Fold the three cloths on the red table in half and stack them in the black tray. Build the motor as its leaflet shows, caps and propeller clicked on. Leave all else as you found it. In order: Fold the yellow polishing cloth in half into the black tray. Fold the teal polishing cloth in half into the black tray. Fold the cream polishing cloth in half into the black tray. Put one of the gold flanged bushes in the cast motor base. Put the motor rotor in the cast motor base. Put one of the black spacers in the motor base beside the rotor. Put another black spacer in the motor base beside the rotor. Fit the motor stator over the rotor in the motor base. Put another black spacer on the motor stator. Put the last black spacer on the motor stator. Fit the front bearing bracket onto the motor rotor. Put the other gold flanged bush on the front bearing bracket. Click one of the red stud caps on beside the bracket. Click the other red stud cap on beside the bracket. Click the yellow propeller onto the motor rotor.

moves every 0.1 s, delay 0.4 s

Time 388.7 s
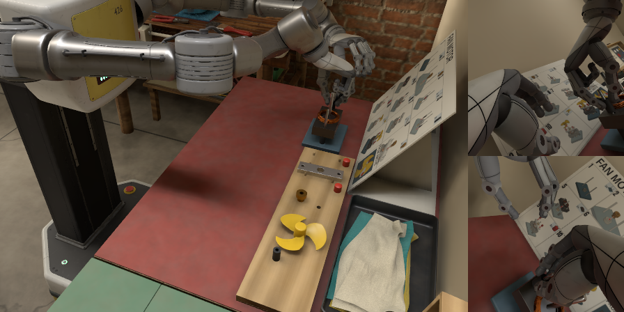C539 R563648488504600493600497509007t517538634i526561635m507561635r489545563e482586417 L581642512519569430467572561040t514477634i525421636m507421635r489420632e496627617

Rt499501500i500499500m500499500
Rt500499500i500501500m500501500
hold
Rt500499500i500501500m500501500
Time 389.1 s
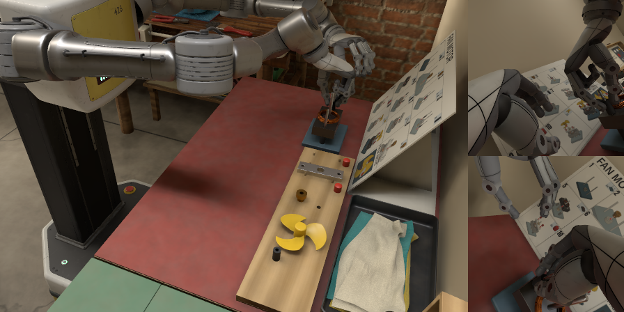C539 R563648489504600493600497509007t517538634i526561635m507561635r489545563e482587418 L581642512519569430467572561040t514477634i525421636m507421635r489420632e496627617

Rt500499500i500502500m500501500
Rt500497500i500503500m500504500
Rt499494500i500507500m500508500r500499502
Rt499495500r500499505
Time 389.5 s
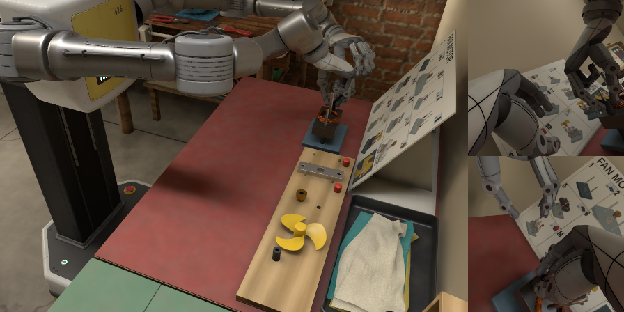C539 R563648489504600493600497509009t516537634i526562635m507562636r489545563e482587418 L581642512519569430467572561040t514477634i525421636m507421635r489420632e496627617

Rt500497500m500504500r500499506
Rr500499506
hold
hold
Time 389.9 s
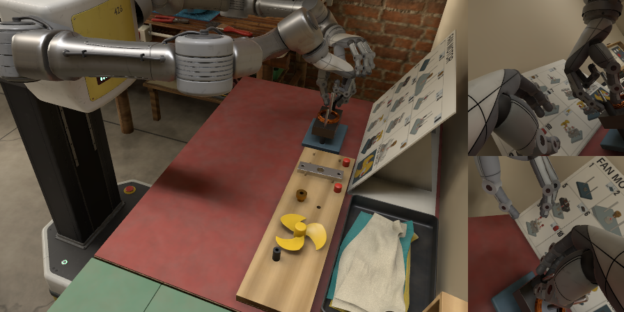C539 R563648489504600493600497509016t516534634i526565635m507566636r489545563e482587418 L581642512519569430467572561040t514477634i525421636m507421635r489420632e496627617

Rr500500501
hold
hold
R498496499
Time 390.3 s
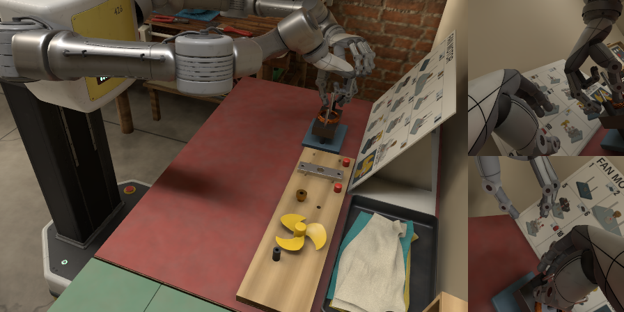C539 R563648489504600493600497509022t515531634i526570636m507570636r489543571e482587418 L581642512519569430467572561040t514477634i525421636m507421635r489420632e496627617

R498492499i500501500
R499487499
R499483500t500499500m500501500
R499478500e499487502
R498474499e498483501
R498471498500501500500e498482502
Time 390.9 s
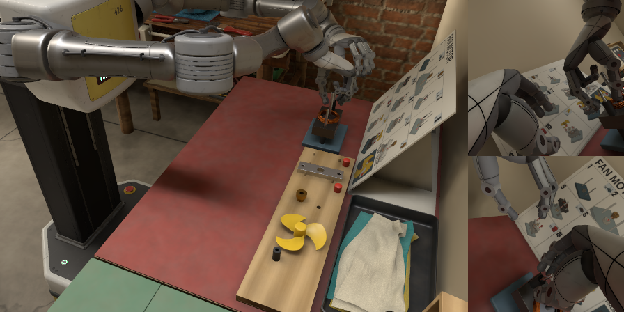C539 R563647488504600493600497509023t515531634i526570636m507570636r489544571e482586417 L581642512519569430467572561040t514477634i525421636m507421635r489420632e496627617

R496471494500502500500
R491477481500505501500
R486485468501507502500
R483493460501509502500
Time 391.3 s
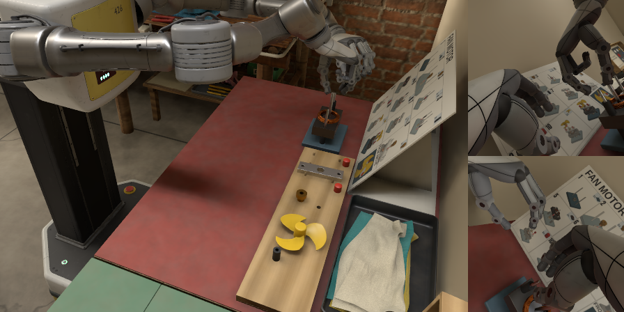C539 R563637488504600493600497509024t515530634i526570636m507571636r489544571e481580417 L581642512519569430467572561040t514477634i525421636m507421635r489420632e496627617

R482499458501509501500e487497469
R482502457501509501500e485497468
R482503457502509501500
R482503456502509501500
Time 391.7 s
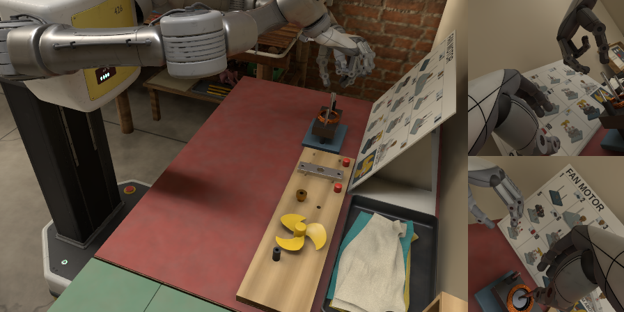C539 R559629479502600494600498501024t515530634i526570636m507571636r489544571e479575412 L581642512519569430467572561040t514477634i525421636m507421635r489420632e496627617

R482504456501508501500
R482504458501508501500
R481505458500508501500e480500473
R482504458500507500500
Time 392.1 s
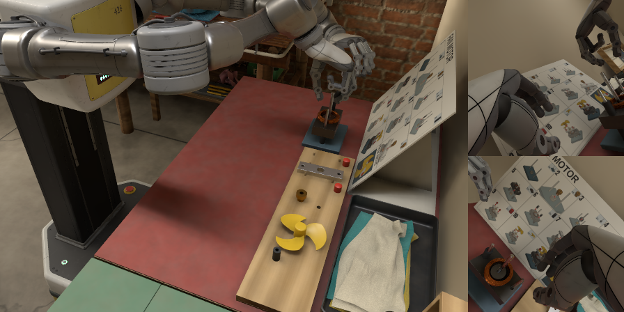C539 R552630462501600496599499488024t515530634i526570636m507571636r489544571e472574397 L581642512519569430467572561040t514477634i525421636m507421635r489420632e496627617

R482505458501507500500
R482506458501507500500
R482507458500508500500
R482507458500508500500e476502478
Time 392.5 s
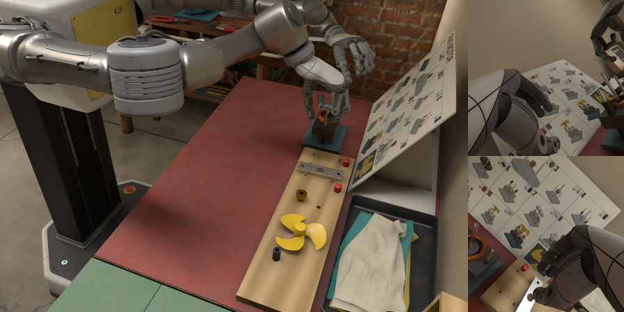C539 R545632444500600497597500477024t515530634i526570636m507571636r489544571e464575384 L581642512519569430467572561040t514477634i525421636m507421635r489420632e496627617

R482507459501508500500
R481507459501507500500
R481508459500507500500
R482508458500507500500
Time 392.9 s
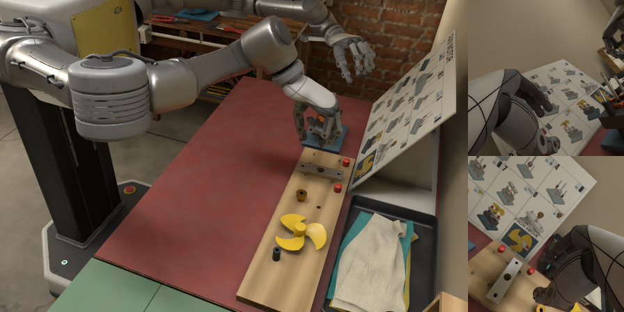C539 R539635427500600499594499467024t515530634i526570636m507571636r489544571e453577372 L581642512519569430467572561040t514477634i525421636m507421635r489420632e496627617

R482509458501507501500e474502484
R482509457501506500500e471501484
R481508456500506500500
R481509457499506500500
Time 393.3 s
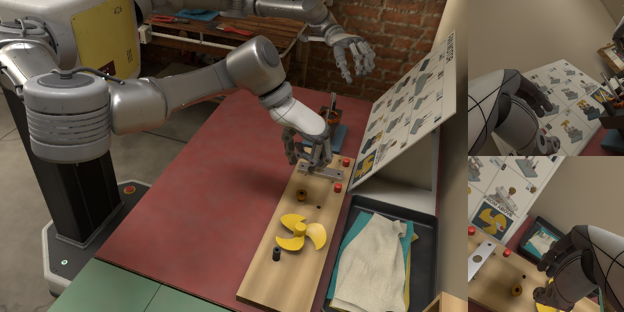C539 R531639410500600499590499457024t515530634i526570636m507571636r489544571e442578363 L581642512519569430467572561040t514477634i525421636m507421635r489420632e496627617

R483510460500505500500
R485511466500504500500
R488511472500504500500
R490513479499503500500
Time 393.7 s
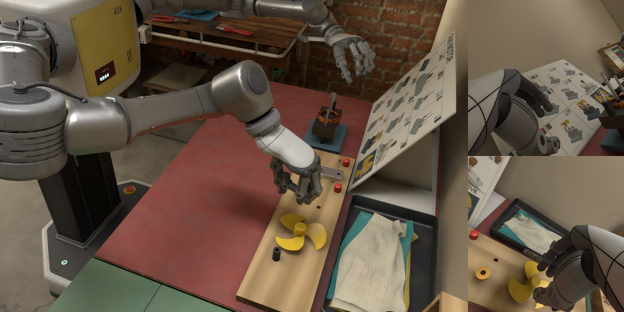C539 R525642394500600500587500450024t515530634i526570636m507571636r489544571e429579356 L581642512519569430467572561040t514477634i525421636m507421635r489420632e496628617

R493514485499502500500
R494516489e498505499
R496515493
R497512496
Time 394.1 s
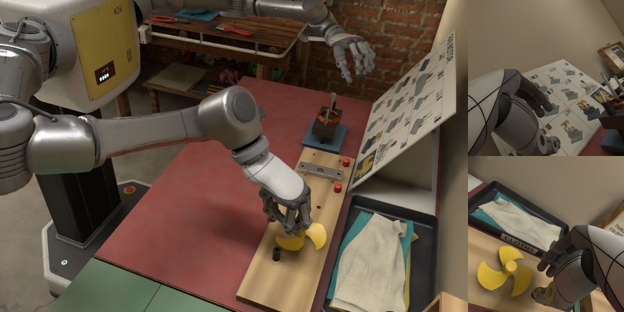C539 R519647379500600501583500444024t515530634i526570636m507571636r489544571e419581351 L581642512519569430467572561040t514477634i525421636m507421635r489420632e496627617

R498509498
hold
R499501500
hold
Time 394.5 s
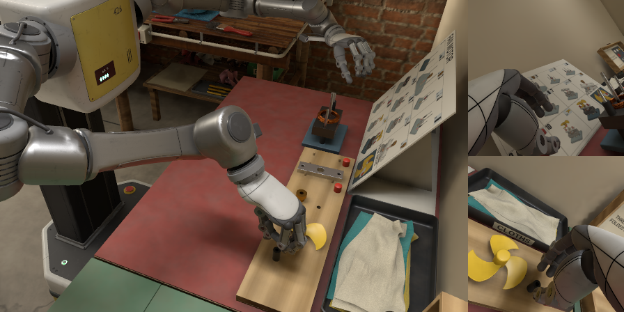C539 R517654375500600500582500443024t515530634i526570636m507571636r489544571e417584350 L581642512519569430467572561040t514477634i525421636m507421635r489420632e496627617

hold
R499501500
R499503500
R499505500
R499506499
R499506499
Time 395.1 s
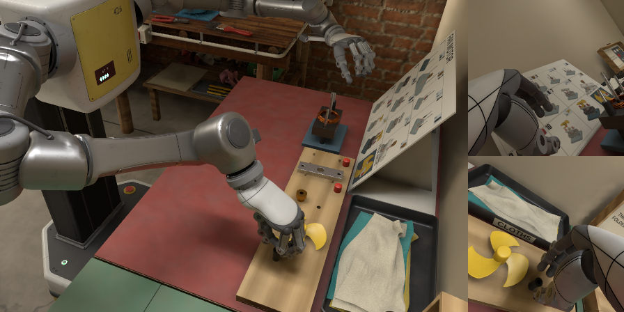C539 R517656374500600500582500443024t515530634i526570636m507571636r489544571e417585350 L581642512519569430467572561040t514477634i525421636m507421635r489420632e496627617

R500506500
R500505500
R499504500
R499502500
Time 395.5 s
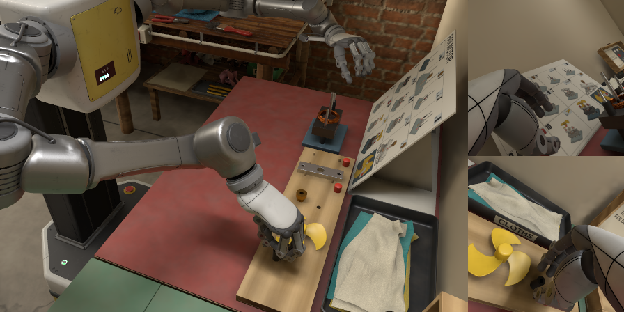C539 R517658374500600500582500443024t515530634i526570636m507571636r489544571e417586350 L581642512519569430467572561040t514477634i525421636m507421635r489420632e496627617

hold
hold
hold
Rt501504500i500496500m500496500
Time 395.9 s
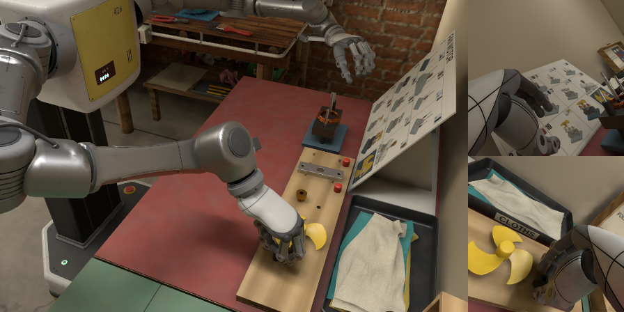C539 R517660374500600500582500443024t515530634i526570636m507571636r489544571e417588350 L581642512519569430467572561040t514477634i525421636m507421635r489420632e496627617

Rt501506500i500494500m500494500
hold
Rt501505500i500494500m500494500
Rt501505500i500494500m500494500
Ri500494500m500494500
Rt500500499i500494500m500499500
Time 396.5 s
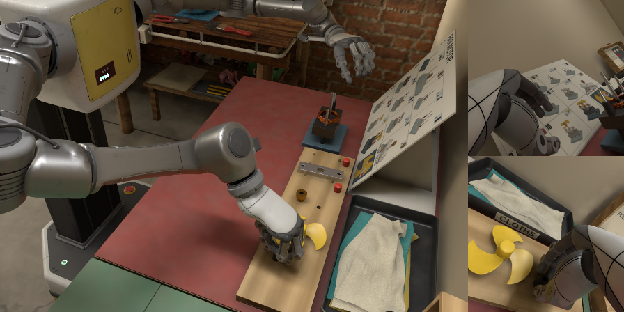C539 R517661374500600500582500443016t516534634i526566636m507567636r489544571e418588350 L581642512519569430467572561040t514477634i525421636m507421635r489420632e496627617

Rt500503499i499498499m500497499
Rt501509497i499497498m500496497r500500498
Rt501510497r500500497
Rt501508498i499498499m500497498r500500497
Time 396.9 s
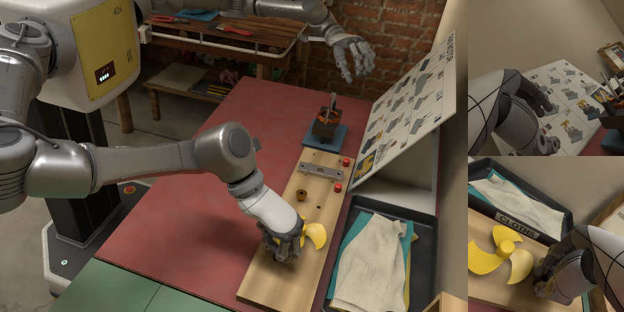C539 R517661374500600500582500443007t516537635i526560636m507561636r489544571e418588350 L581642512519569430467572561040t514477634i525421636m507421635r489420632e496627617

Rt501507499r500500497
Rt500506499i499497499r500500497
Rr500500497
hold
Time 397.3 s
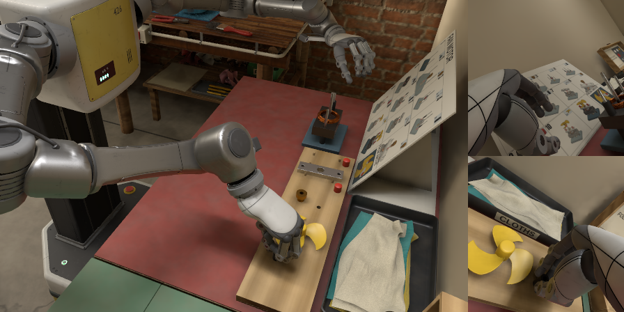C539 R517661374500600500582500443006t517539634i526560635m507561635r489544569e418588350 L581642512519569430467572561040t514477634i525421636m507421635r489420632e496627617

R499498500t500506498r500501498
R499496500
R499494500
R499492500
R499489500
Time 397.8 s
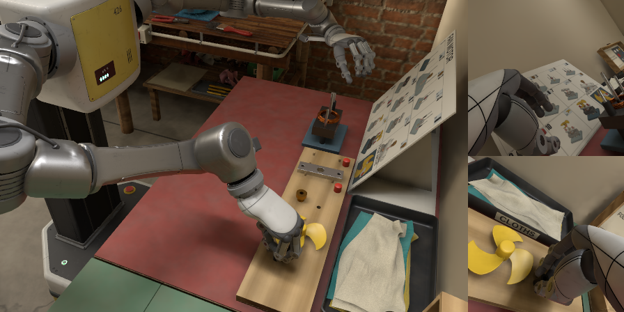C539 R517661374500600500582500443006t517538635i526560635m507561635r489544565e418588350 L581642512519569430467572561040t514477634i525421636m507421635r489420632e496627617

R499486500
R500479502
R502470506
R504468513500499500500e509484505
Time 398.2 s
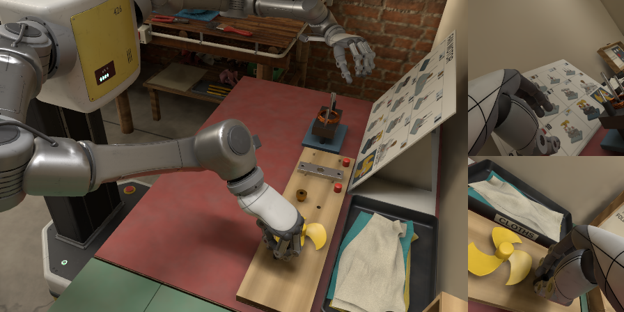C539 R517659374500600500582500443006t517538634i526560635m507561635r489545564e417587350 L581642512519569430467572561040t514477634i525421636m507421635r489420632e496627617

R507475520500497500500e513486506
R510483527500496500500
R512488532500496500500
R514490538500495500500
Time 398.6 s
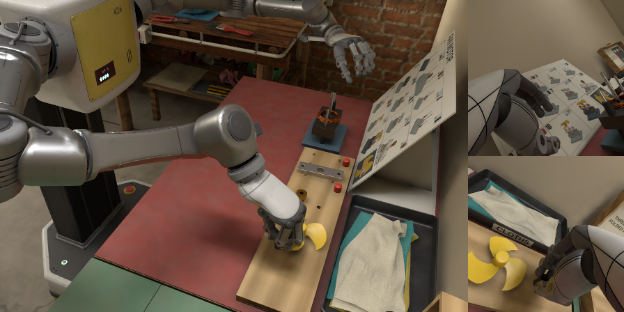C539 R518651375500600500582500443006t517538634i526560635m507561635r489545564e417583350 L581642512519569430467572561040t514477634i525421636m507421635r489420632e496627617

R515491541500495500500
R515492541501495500500e531498515
R515492540501495500500e530496516
R514492538500495500500e529496517
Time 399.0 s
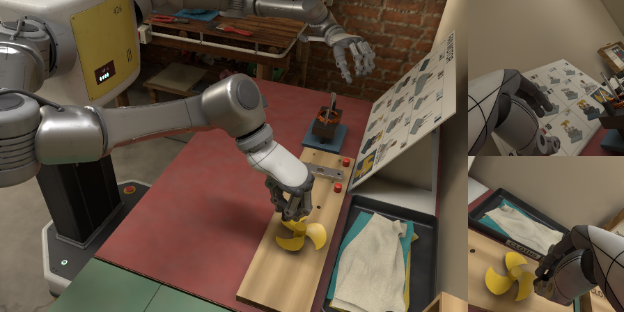C539 R522643386500600500585500447006t517538634i526560635m507561635r489545564e423579353 L581642512519569430467572561040t514477634i525421636m507421635r489420632e496627617

R514492537500495500500t500507498r500501499
R513492536500495500500
R513491536500495499500
R513491535500495499500t500506498
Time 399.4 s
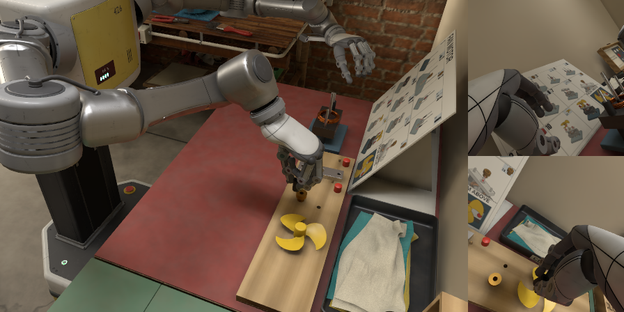C539 R529639402500600500588500453006t517538634i526560635m507561635r489545564e435578359 L581642512519569430467572561040t514477634i525421636m507421635r489420632e496627617

R514492536501495500500t500506498e525496521
R514492536501495500500t500506498
R514492536500495499500t500507498
R513493536500495499500t500507498
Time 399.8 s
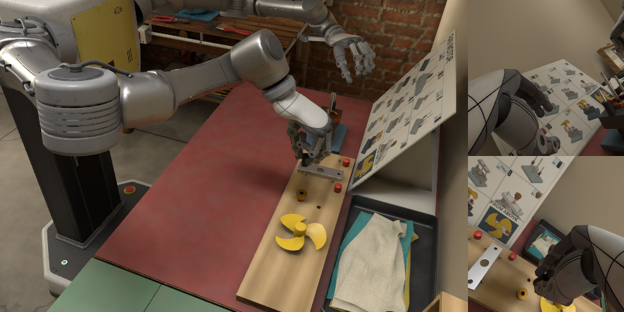C539 R535636418500600500591500460006t517539634i526560635m507561635r489546563e446577366 L581642512519569430467572561040t514477634i525421636m507421635r489420632e496627617

R513494536500494500500t500506498
R513495536500494500500t500506498e522498526
R514495537501495499500t500506498e521499526
R513496536501495499500t500506498m500497499e521500528
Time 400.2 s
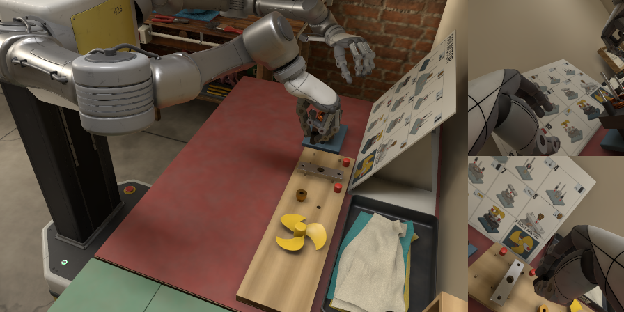C539 R541633433500600500594500466006t517538634i526560635m507561635r489546563e456575375 L581642512519569430467572561040t514477634i525421636m507421635r489420632e496627617

R513497535500496499500t500506498
R512498533500497499500t500506498
R511499531t500506499
R509500525t500506499
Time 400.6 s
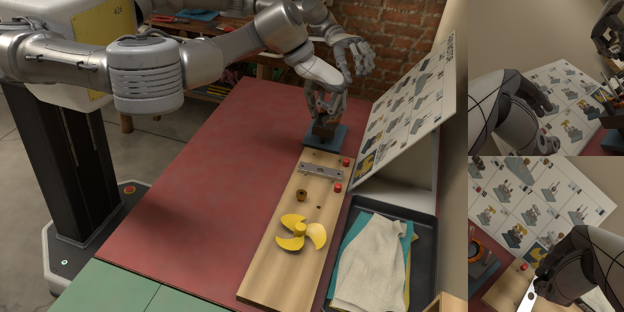C539 R546632446499600500596500473006t517538634i526560635m507561635r489546563e465574385 L581642512519569430467572561040t514477634i525421636m507421635r489420632e496627617

R506502518t500506499
R504504511t500506498
R502507506t500506498
R500506502t500506498m499496499
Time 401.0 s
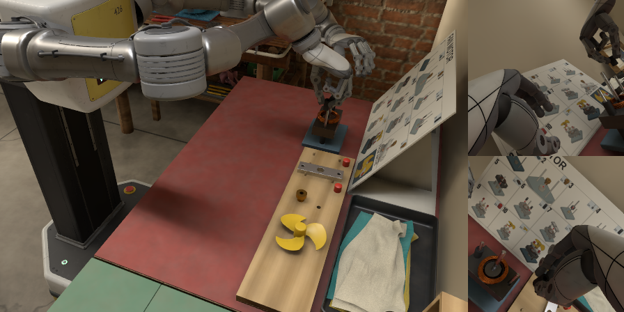C539 R552631463500600500598500478006t517538634i526560635m507562636r489546563e472575396 L581642512519569430467572561040t514477634i525421636m507421635r489420632e496627617

Rt500506498
Rt500506498
Rt499506498
Rt499506498
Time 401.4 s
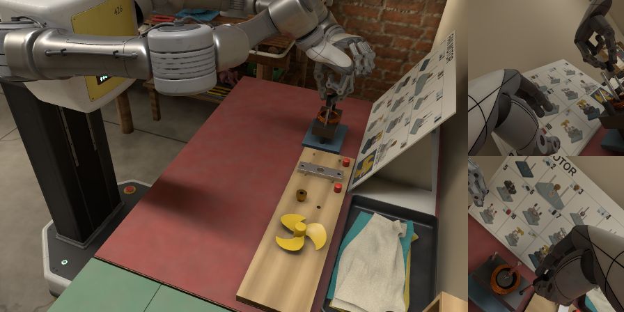C539 R555633468500600500598500478006t517539634i526560635m507562636r489546563e475577402 L581642512519569430467572561040t514477634i525421636m507421635r489420632e496627617

R498500500t499506498
R498501499499500500500t499506498
R498502499t499506498
R499502499t499506499
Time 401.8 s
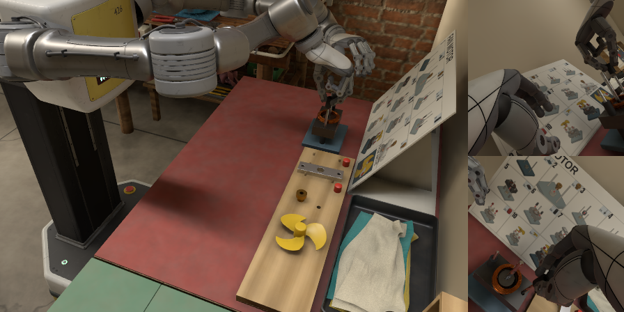C539 R555634469500600500598500478006t517539634i526560635m506561636r489546563e475577402 L581642512519569430467572561040t514477634i525421636m507421635r489420632e496627617

R499503500t499506499e501500502
R499502500t499506498
R498502500t499506498
R498502499t499506498
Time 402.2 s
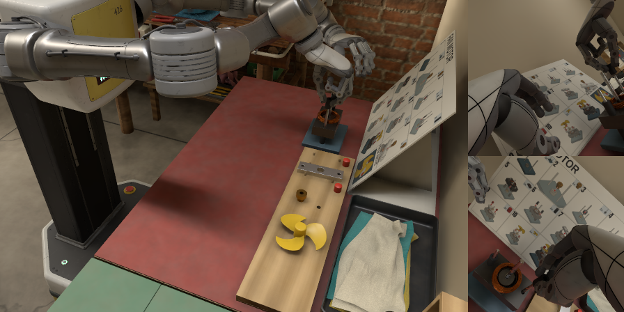C539 R555635468500600499598500478006t517539634i526560635m506561636r489546563e475578402 L581642512519569430467572561040t514477634i525421636m507421635r489420632e496627617

R499503499t499506498
R499504499t499506498
R499503500t499506498
R498501500t499506499
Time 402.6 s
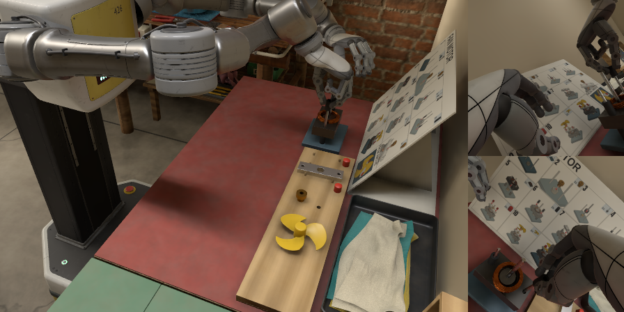C539 R555636469500600499598500478006t517538634i526560635m506561636r489546563e475577402 L581642512519569430467572561040t514477634i525421636m507421635r489420632e496627617

Rt499506499
Rt499506498
R499499499t498506498
R499500499t498506498
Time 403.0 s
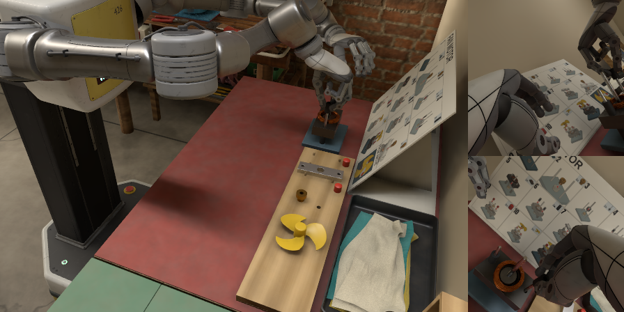C539 R555638468500600499598500478006t517539634i526560635m506561636r489546563e476579402 L581642512519569430467572561040t514477634i525421636m507421635r489420632e496627617

R499502499t498506498
R499506500t498506498
R499509500t498506498
R499511500t498506498
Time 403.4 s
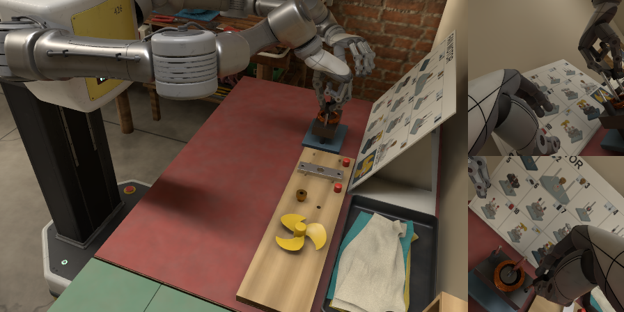C539 R555638468500600499598500478006t517538634i526560635m506561636r489546563e476579402 L581642512519569430467572561040t514477634i525421636m507421635r489420632e496627617

R498511499t498506498
R498511499t498506499
R499511499t498506499
R499510499t498506498
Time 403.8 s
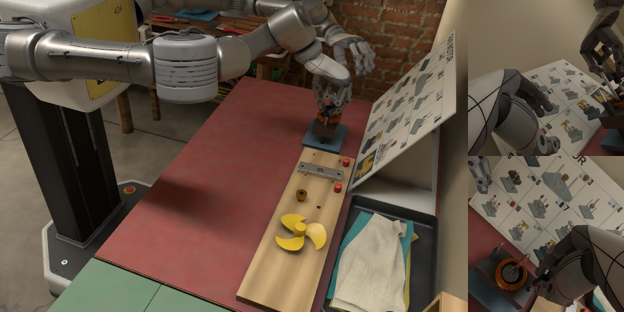C539 R555641468500600499598500478006t517538634i526560635m506561636r489546563e476580402 L581642512519569430467572561040t514477634i525421636m507421635r489420632e496627617

R499508500t498506498
R498505500t498506498
Rt498506498
R499499499t498506498
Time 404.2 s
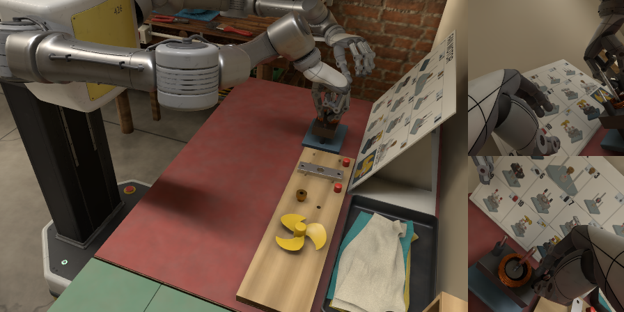C539 R555646468500600499598500478006t516538634i526560635m506561636r489546563e476584402 L581642512519569430467572561040t514477634i525421636m507421635r489420632e496627617

Rt498506498
Rt498506498
Rt499503499i500499499m500498499
Rt500501500i500501500m500500501
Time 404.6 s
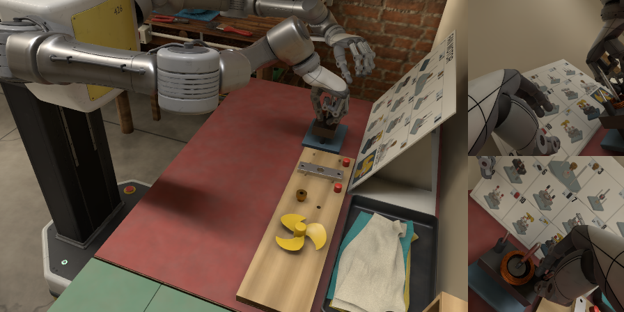C539 R555648468500600499598500478006t517538634i526560635m506561636r489546563e476586402 L581642512519569430467572561040t514477634i525421636m507421635r489420632e496627617

Rt500499500m500501500
Ri500501500m500501500
Rt500499500i500501500m500501499
Rt500499500i500502500m500502500
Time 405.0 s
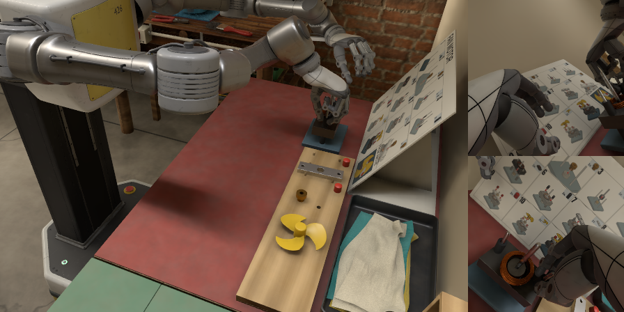C539 R555648468500600499598500478007t516538634i526560635m506561636r489546563e476586402 L581642512519569430467572561040t514477634i525421636m507421635r489420632e496627617

Rt499495500i500505500m500505500
Rt499494500i500507500m500508500r500499504
Rm500506499r500499505
Rt500499500r500499506
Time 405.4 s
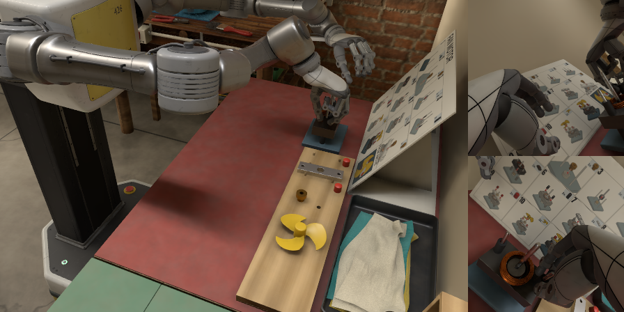C539 R555648468500600499598500478010t516537634i526562635m506562636r489546563e476586402 L581642512519569430467572561040t514477634i525421636m507421635r489420632e496627617

Rr500499505
hold
hold
hold
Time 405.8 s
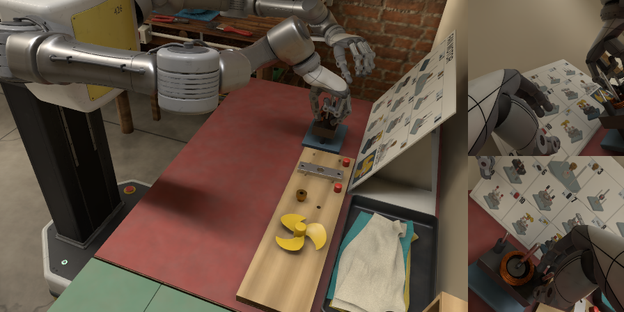C539 R555648468500600499598500478022t515531634i526569635m506570635r489545567e476586402 L581642512519569430467572561040t514477634i525421636m507421635r489420632e496627617

R498496500t500499500i500501500
R498493500t500498500i500502500m500501500
R499488499
R499484499m500502500e499489501
R498478498t500498500i500503500m500503500e498485500
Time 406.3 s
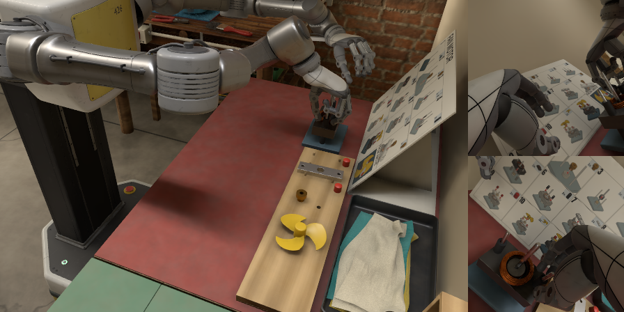C539 R555648468500600499598500478022t515532634i526569635m506570635r489544571e476586402 L581642512519569430467572561040t514477634i525421636m507421635r489420632e496627617

R497475496i500501500m500502500e497485498
R496479491500497500500t499496500i500504500m500503500
R496487488500493500500t500499500i500501500m500501500
R495494484500489500500t499497500i499504500m500503500
